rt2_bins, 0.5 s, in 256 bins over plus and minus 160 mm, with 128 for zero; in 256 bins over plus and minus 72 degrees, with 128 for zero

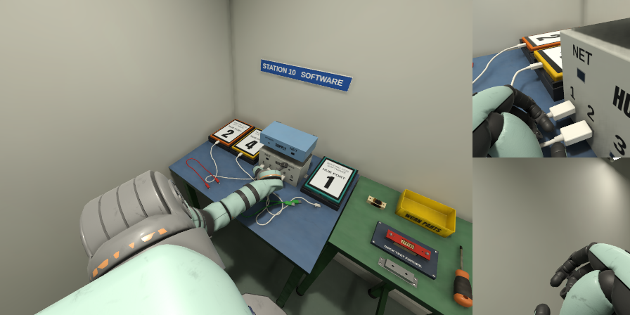R 473 -218 258, 77 34 -54, 61 -63 48, 14, tips 14 21 91, 14 58 91, 5 36 63. L 479 491 23, 60 16 -78, 26 -97 0, 7, tips 15 -25 91, 15 -53 91, 6 -36 62. Base. Head 55 42. Camera 61 69 671, 40 62 -68, 82 -57 -4

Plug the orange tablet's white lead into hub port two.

0 128 128 128 128 128 128 212 128 128 128 128 128 128 128 128 128 130 127 129 128 128 128 255 128 125 128 129 134 128 128 128 128 128 128 128 128 128
